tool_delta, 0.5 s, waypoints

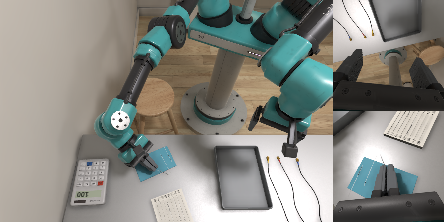R -41 685 235, 66 58 -48, -59 0 -81, 1. L 290 519 277, 0 100 0, -90 0 44, 94. Camera 712, 1 84 55, 100 -1 0

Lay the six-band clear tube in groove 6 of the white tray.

R501498496497500502504 L500500500
